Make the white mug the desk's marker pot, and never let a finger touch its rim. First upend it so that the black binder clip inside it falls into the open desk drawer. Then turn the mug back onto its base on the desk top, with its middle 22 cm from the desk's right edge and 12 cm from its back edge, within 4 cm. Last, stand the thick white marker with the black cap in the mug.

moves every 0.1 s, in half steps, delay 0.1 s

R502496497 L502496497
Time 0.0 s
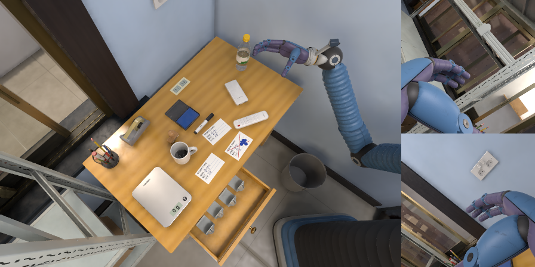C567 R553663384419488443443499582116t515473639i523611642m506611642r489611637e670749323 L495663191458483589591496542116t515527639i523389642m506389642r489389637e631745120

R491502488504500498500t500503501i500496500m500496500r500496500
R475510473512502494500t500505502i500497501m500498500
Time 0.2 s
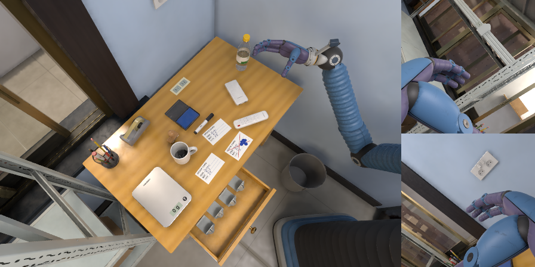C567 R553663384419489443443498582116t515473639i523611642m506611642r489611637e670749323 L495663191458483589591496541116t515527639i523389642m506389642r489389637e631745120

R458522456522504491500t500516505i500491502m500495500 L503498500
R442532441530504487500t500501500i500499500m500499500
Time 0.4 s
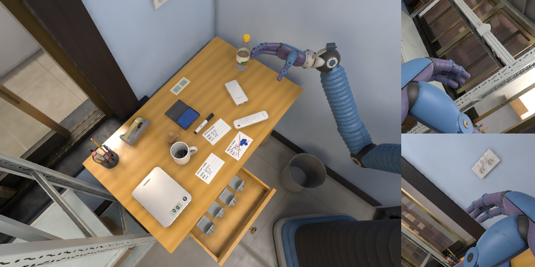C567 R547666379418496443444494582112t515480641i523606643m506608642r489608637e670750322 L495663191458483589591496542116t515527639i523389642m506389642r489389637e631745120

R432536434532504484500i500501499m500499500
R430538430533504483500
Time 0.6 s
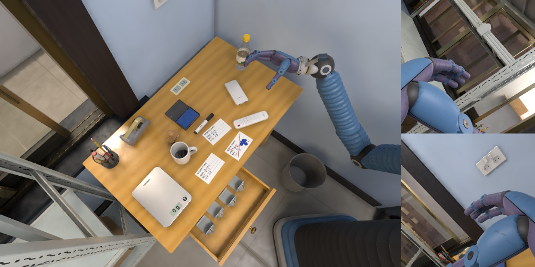C567 R542670374417505444444489582109t515482642i523605643m506607642r489608637e670750322 L495663191458483589591496542116t515527639i523389642m506389642r489389637e631745120

R430538430535506484500t500497499
R430538430534506485500e468506479
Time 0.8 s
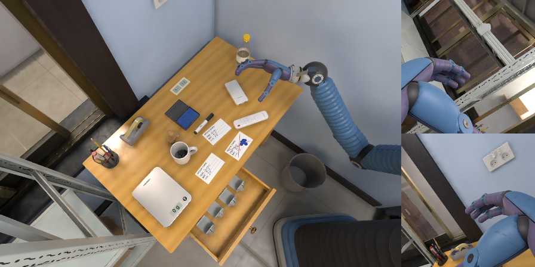C567 R534675366417517447445482581115t515477640i523607642m506607642r489608637e668750321 L495663191458483589591496541116t515527639i523389642m506389642r489389637e631745120

R430538430534504485500e463508477
R429538428534504485500e460506477
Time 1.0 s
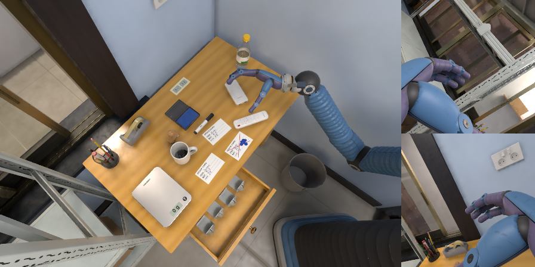C567 R526681359417528452445475580115t515477640i523607642m506607642r489608637e665751319 L495663191458483589591496542116t515527639i523389642m506389642r489389637e631745120

R429538428533506483500
R430538427533506483500
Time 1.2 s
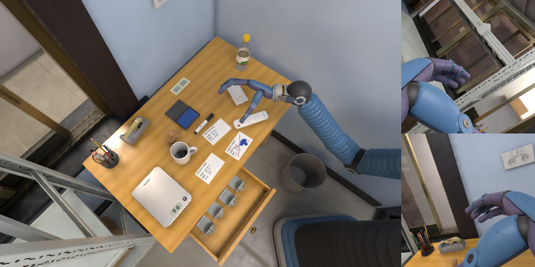C567 R516687350419542459445467576115t515477640i523607642m506607642r489608637e658752315 L495663191458483589591496542116t515527639i523389642m506389642r489389637e631745120

R430538427534504485500
R429540428534504485500
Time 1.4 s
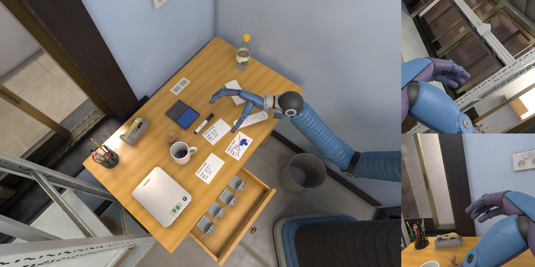C567 R508692343421551466444460573115t515477640i523607642m506607642r489608637e654752312 L495663191458483589591496542116t515527639i523389642m506389642r489389637e631745120

R429540428533504483500e450500470
R430538427533504483500e458494499
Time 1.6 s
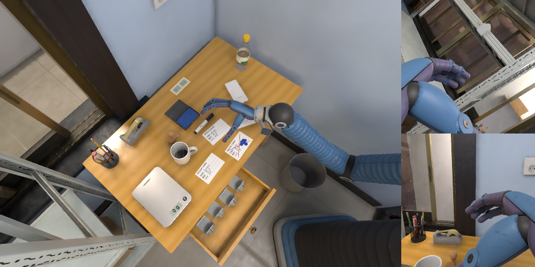C567 R500698336424560475442455568115t515477640i523607642m506607642r489608637e648752308 L495663191458483589591496542116t515527639i523389642m506389642r489389637e631745120

R432538431533506483500e457492500
R435536436533504483500
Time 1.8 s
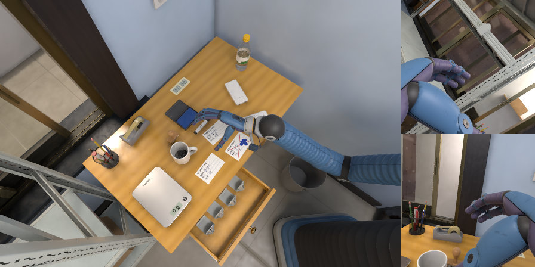C567 R493703329428567484441451564115t515477640i523607642m506607642r489608637e644751309 L495663191458483589591496542116t515527639i523389642m506389642r489389637e631745120

R442528444530504480500
R452524454528504476500
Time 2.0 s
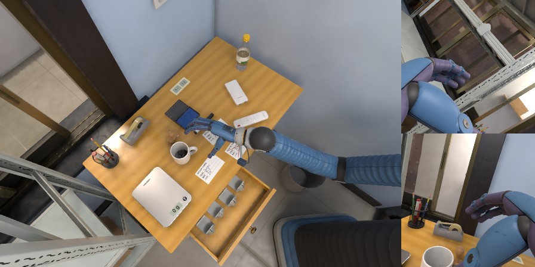C567 R487706324431572491438448559115t515477640i523607642m506607642r489608637e641751307 L495663191458483589591496542116t515527639i523389642m506389642r489389637e631745120

R461518463526504472500
R467512470525502471500
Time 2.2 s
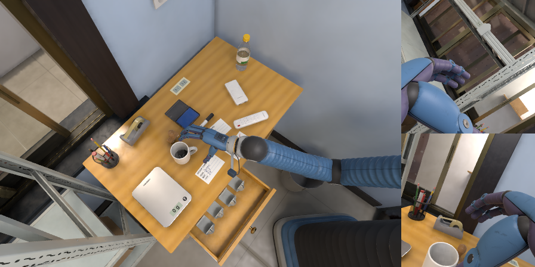C567 R483709320438579500434449555115t515477640i523607642m506607642r489608637e634750305 L495663191458483589591496542116t515527639i523389642m506389642r489389637e631745120

R471510475523502470500
R471512478523504470500
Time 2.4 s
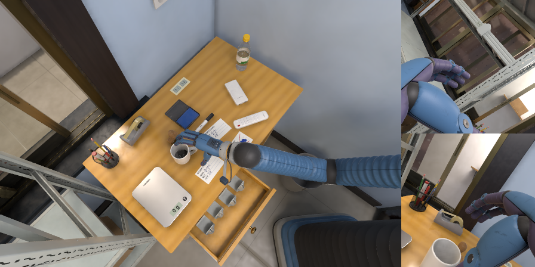C567 R480711318448585508429451551115t515477640i523607642m506607642r489608637e628748305 L495663191458483589591496542116t515527639i523389642m506389642r489389637e631745120

R471510478523504470500
R471510478521504468500
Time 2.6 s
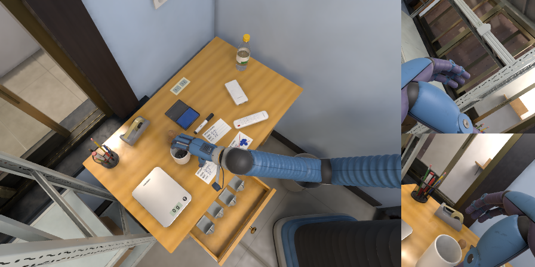C567 R477714316458589516425455549115t515477640i523607642m506607642r489608637e621746305 L495663191458483589591496542116t515527639i523389642m506389642r489389637e631745120

R473512479521504468500
R474512478523502470500
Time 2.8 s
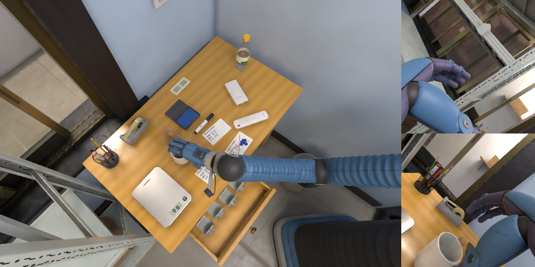C567 R474715314469592524421461547115t515477640i523607642m506607642r489608637e614743305 L495663191458483589591496542116t515527639i523389642m506389642r489389637e631745120

R473512479522502471500
R471512478522504471500e440466497
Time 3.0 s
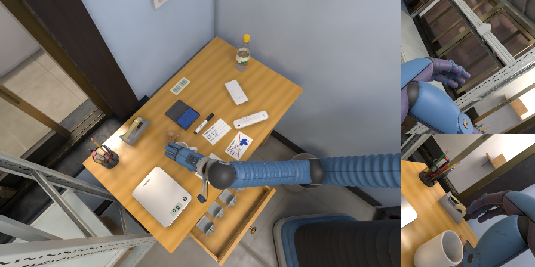C567 R471718312482592534416468544115t515477640i523607642m506607642r489608637e605738304 L495663191458483589591496542116t515527639i523389642m506389642r489389637e631745120

R471514478521504468500
R471514478521504468500
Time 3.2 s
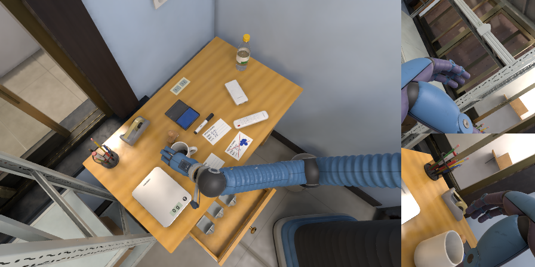C567 R469719311491591540414472543115t515477640i523607642m506607642r489608637e602736304 L495663191458483589591496542116t515527639i523389642m506389642r489389637e631745120

R471516478522502471500
R471516478522502471500
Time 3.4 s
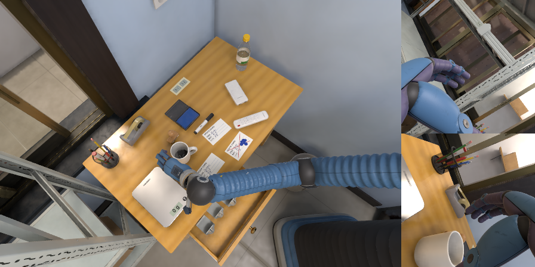C567 R466721309502588548412479542115t515477640i523607642m506607642r489608637e595732303 L495663191458483589591496542116t515527639i523389642m506389642r489389637e631745120

R473516479523504470500
R473516479523504470500
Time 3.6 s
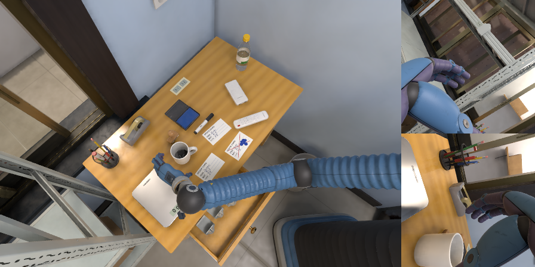C567 R463724307515581557410487542115t515477640i523607642m506607642r489608637e587727299 L495663191458483589591496542116t515527639i523389642m506389642r489389637e631745120

R474518481520502470500
R476520485520502470500
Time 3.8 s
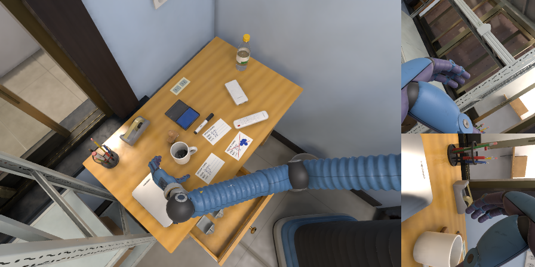C567 R461725306522576562410493542115t515477640i523607642m506607642r489608637e584724298 L495663191458483589591496542116t515527639i523389642m506389642r489389637e631745120

R485524496523502473500
R496530512523502473500
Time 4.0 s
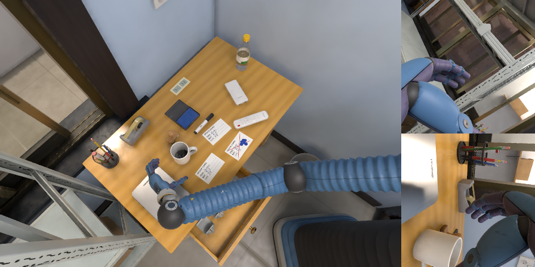C567 R459727304531567567410500543115t515477640i523607642m506607642r489608637e579720296 L495663191458483589591496542116t515527639i523389642m506389642r489389637e631745120

R505534524521500476500
R511530528516500482500
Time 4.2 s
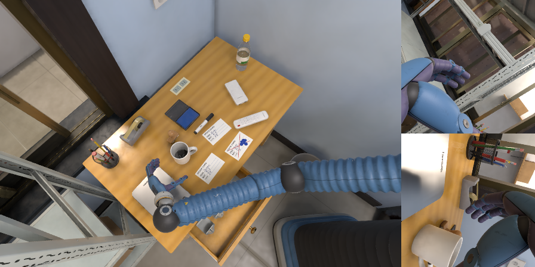C567 R459732307539555573410506544115t515477640i523607642m506607642r489608637e575717295 L495663191458483589591496542116t515527639i523389642m506389642r489389637e631745120

R512520524510500490500
hold
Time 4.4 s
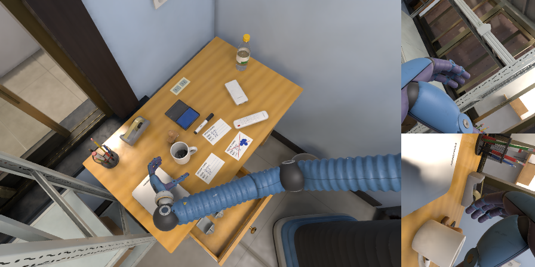C567 R460734310542550576411508544115t515477640i523607642m506607642r489608637e576717296 L495663191458483589591496542116t515527639i523389642m506389642r489389637e631745120

hold
hold
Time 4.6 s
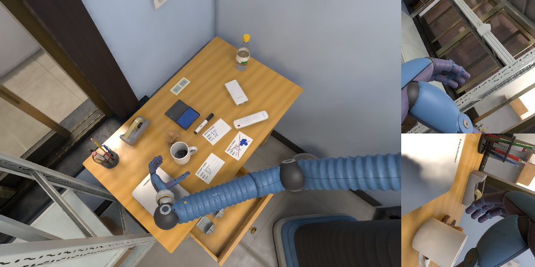C567 R460734311542550576410508544115t515477640i523607642m506607642r489608637e576718297 L495663191458483589591496542116t515527639i523389642m506389642r489389637e631745120

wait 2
R504494501
hold
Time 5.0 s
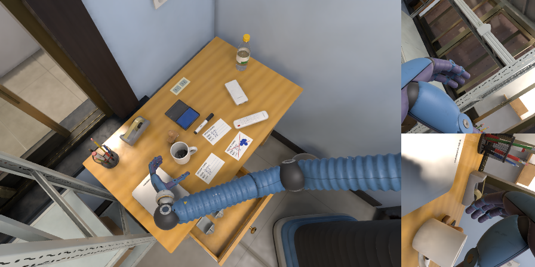C567 R460734310542550576410508544115t515477640i523607642m506607642r489608637e576718297 L495663191458483589591496542116t515527639i523389642m506389642r489389637e631745120

R504494501
hold
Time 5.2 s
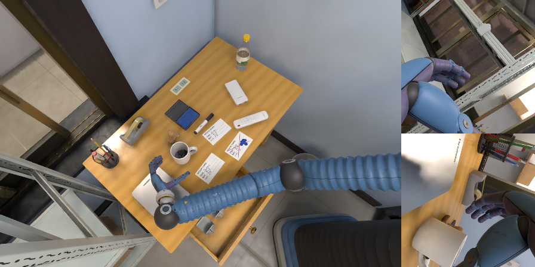C567 R461734311542550576410508544115t515477640i523607642m506607642r489608637e576718297 L495663191458483589591496541116t515527639i523389642m506389642r489389637e631745120

hold
R504524531t500506501i500499500m500498500r500498500
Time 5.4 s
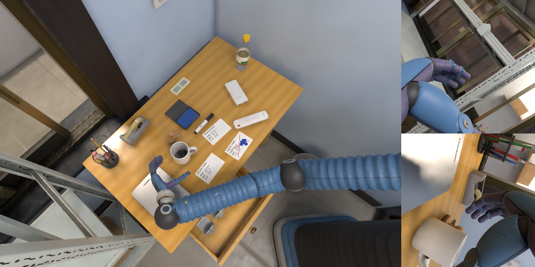C567 R461734311542550576410508544115t515477640i523607642m506607642r489608637e576718297 L495663191458483589591496541116t515527639i523389642m506389642r489389637e631745120

R509550564t500509501i500496500m500495500r500495500
R525560579501498498500t500508501i500496500m500495500r500495500
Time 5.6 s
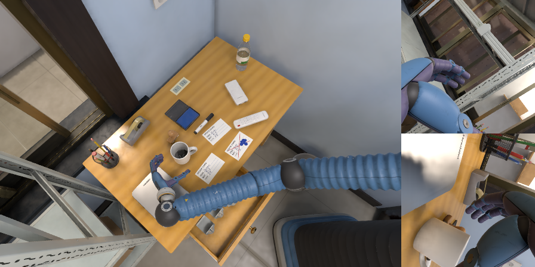C567 R461738315542550576411508544111t515480641i523606642m506606642r489606637e577718298 L495663191459483589591496541116t515527639i523389642m506389642r489389637e631745120

R536552572t500506502i500495500m500495500r500495500 L502496501
R536540555t500505502i500495500m500495500r500495500
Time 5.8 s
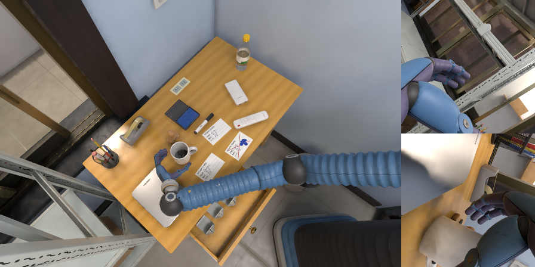C567 R464745323542549576410509543102t515485641i523603642m506602642r490603637e581721303 L495663191458483589591496542116t515527639i523389642m506389642r489389637e631745120

R526522535t500504500i500495500m500495500r500495500
R514508515t500501501i500495500m500495500r500495500
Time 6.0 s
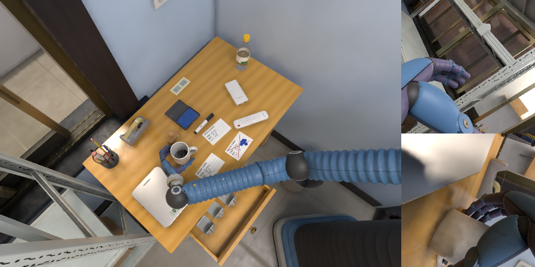C567 R467748329541550576410509543095t515489643i523599642m506598642r490599637e585724307 L495663191458483589591496542116t515527639i523389642m506389642r489389637e631745120

Ri500495500m500495500r500495500
Rt499500500i500495500m500495500r500495500 L502496497
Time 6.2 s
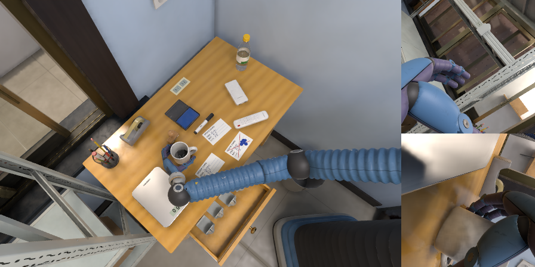C567 R468750330541550576410509543092t515488643i523595642m506595642r490595637e587725308 L495663191458483589591496541116t515527639i523389642m506389642r489389637e631745120

Rt500503498i500495500m500495500r500495500
Rt500504498i500495500m500495500r500495500
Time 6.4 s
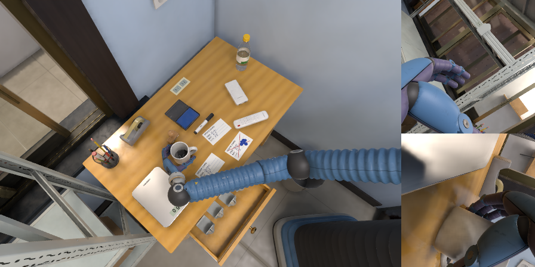C567 R468750330541550576410509543088t515489643i523593642m506592642r490593637e587725308 L495663191459483589591496541116t515527639i523389642m506389642r489389637e631745120

Ri500495500m500495500r500495500
Rt500504498i500500499m500495500r500495500
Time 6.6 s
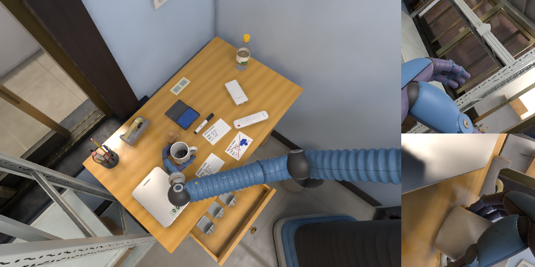C567 R468749330541550576410509543086t515489644i523591642m506589642r490590637e587725308 L495663191459483589591496541116t515527639i523389642m506389642r489389637e631745120

R503496500t500502501i500499500m501500500r500496500
Rt501518507i499489500m500495499
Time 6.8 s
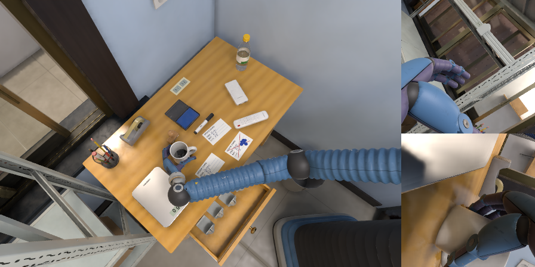C567 R468749330541550576410509543090t514487640i523594642m506589643r490587637e587725308 L495663191459483589591496541116t515527639i523389642m506389642r489389637e631745120

Rt501533508i499480499m500490498r500496500
Rt501544505i498473497m500485497r500494499
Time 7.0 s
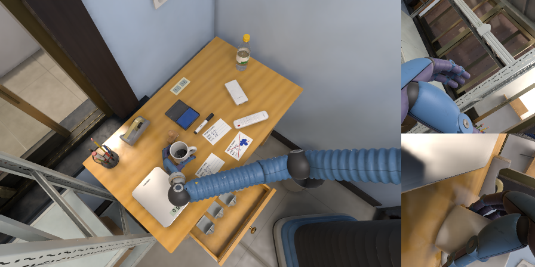C567 R468749330541550576410509543081t515494645i523592642m506588642r490586637e587725308 L495663191458483589591496542116t515527639i523389642m506389642r489389637e631745120

Rt500539503i499473497m500485497r500492499
R502492497
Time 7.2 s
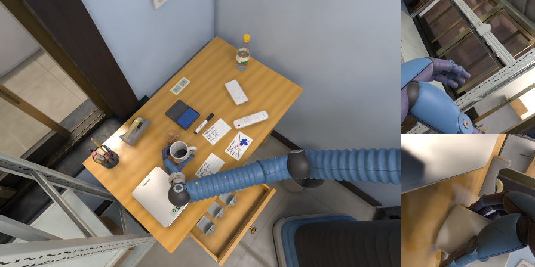C567 R468749330541550576410508543076t515499646i523592642m506588642r489586637e587725308 L495663191458483589591496542116t515527639i523389642m506389642r489389637e631745120

R507474488498500503500
R511452476497500508500e500500503
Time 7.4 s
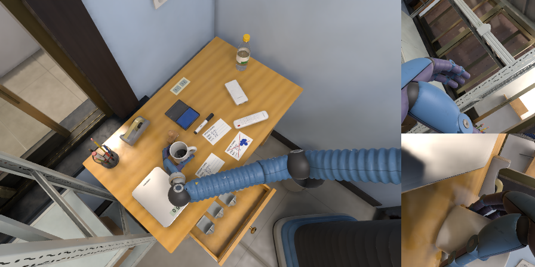C567 R469749330541550576410508543077t515498646i523592642m506588642r489586637e587725308 L495663191458483589591496541116t515527639i523389642m506389642r489389637e631745120

R519436452495498516500e510508500
R527434428492496524500
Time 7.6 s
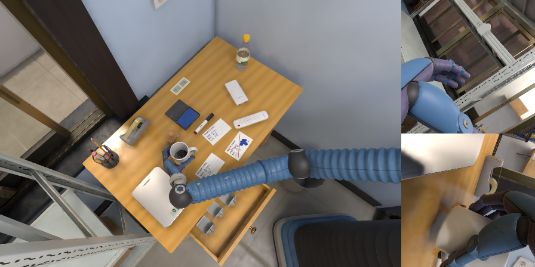C567 R470742325537554575409503542078t515497646i523592642m506588642r489586637e589726309 L495663191458483589591496541116t515527639i523389642m506389642r489389637e631745120

R533448417489496532500
R533464417489496534500
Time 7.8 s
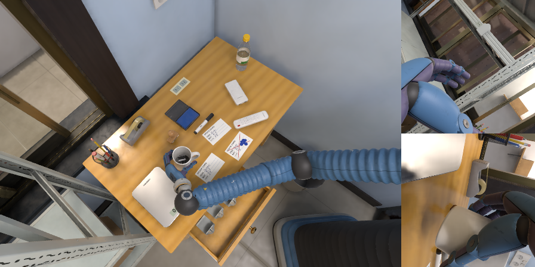C567 R473737315529561573409495540078t515497646i523592642m506588642r489586637e593729307 L495663191459483589591496541116t515527639i523389642m506389642r489389637e631745120

R534478418489496534500t500534502
R533480420489494534500
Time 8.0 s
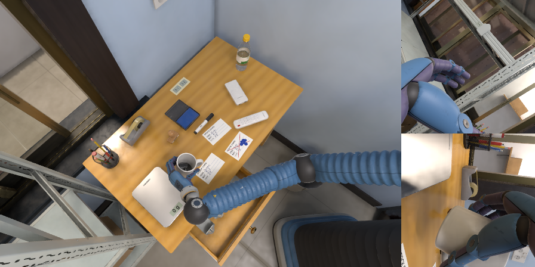C567 R476735306519568571409484539078t515497645i523592642m506588642r489586637e598734305 L495663191459483589591496541116t515527639i523389642m506389642r489389637e631745120

R533482420489494534500e541530479
R534484423489496534500e541528479
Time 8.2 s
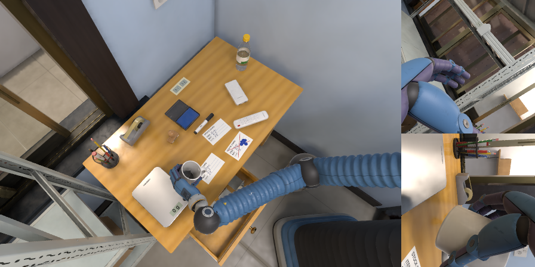C567 R479734298508573568411474538078t514497645i523592642m506588642r489586637e603737302 L495663191459483589591496541116t515527639i523389642m506389642r489389637e631745120

R534490423488496536500e544530475
R532496424488496536500e545530477
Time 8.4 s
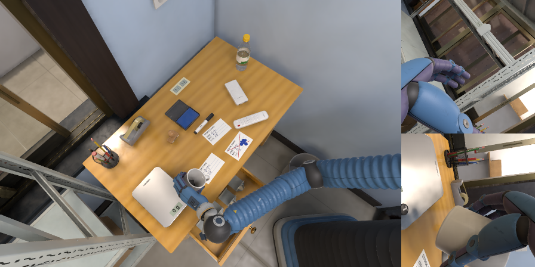C567 R481733291500575566414466538078t514497645i523592642m506588642r489586637e605739301 L495663191459483589591496541116t515527639i523389642m506389642r489389637e631745120

R533500427489494534500
R532504429489494534500e538518499
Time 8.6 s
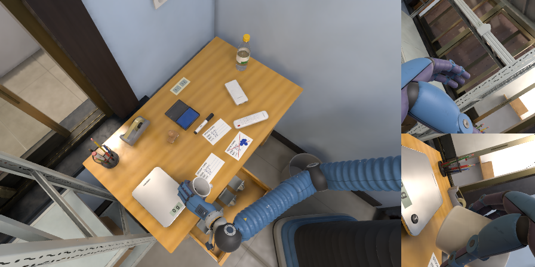C567 R484733281485578561419454538079t514497645i523592642m506588642r489586637e613744298 L495663191459483589591496541116t515527639i523389642m506389642r489389637e631745120

R532510431489494534500e531510519
R530512435488494536500e533512510
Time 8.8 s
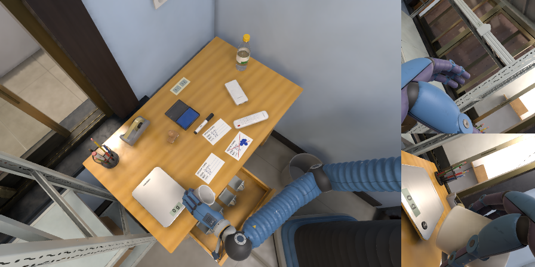C567 R486734275476577559424448538079t514497645i523592642m506588642r489586637e615744298 L495663191459483589591496541116t515527639i523389642m506389642r489389637e631745120

R531514433486494535500t501534502e539518492
R531514433486494535500e540520483
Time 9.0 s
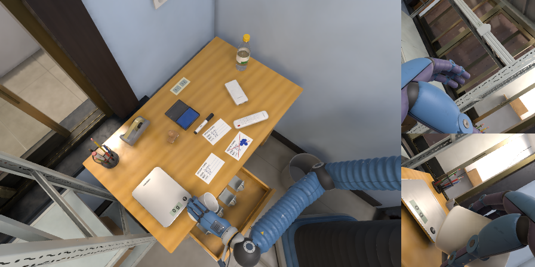C567 R489736265462576553432438539079t514496645i523592642m506588642r489586637e621747299 L495663191458483589591496541116t515527639i523389642m506389642r489389637e631745120

R531514433489496534500e539518482
R531514433489496534500t502535504i498473497e536516482
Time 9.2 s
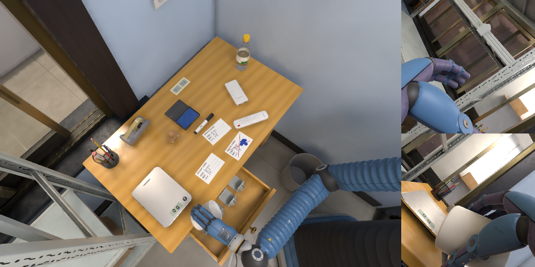C567 R491738260454573550438433541081t514494644i523592642m506588642r489586637e624748298 L495663191458483589591496541116t515527639i523389642m506389642r489389637e631745120

R529512439488494536500e525508497
R527512451488496536500e518504509
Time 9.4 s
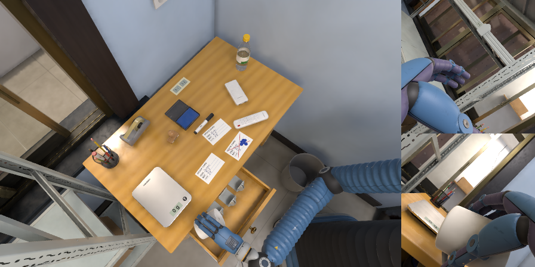C567 R494739252443569546447427543079t514496645i523591642m506588642r489586637e628750296 L495663191458483589591496541116t515527639i523389642m506389642r489389637e631745120

R524508465488498536500e517504508
R521506478488498536500
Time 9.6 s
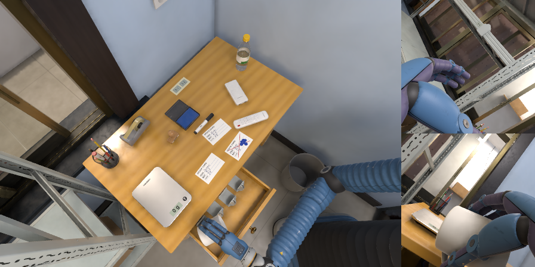C567 R496740247434562542456422546078t514496645i523591643m506588642r489585638e630750297 L495663191459483589591496541116t515527639i523389642m506389642r489389637e631745120

R519502492488498536500
R517500500488500536500
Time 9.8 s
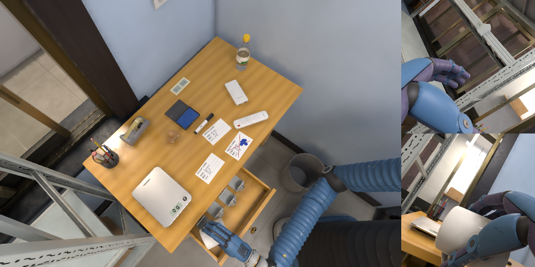C567 R498741245424552538470419550078t514496645i523591643m506588642r489585638e634751299 L495663191458483589591496541116t515527639i523389642m506389642r489389637e631745120

R516500505489500534500
R515500506489502534500
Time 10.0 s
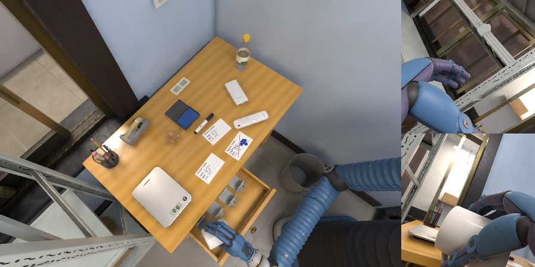C567 R499741245417543536480418553078t514496645i523591643m506588642r489585638e635752300 L495663191458483589591496541116t515527639i523389642m506389642r489389637e631745120

R514498508488502536500e503498510
R514498508488502536500
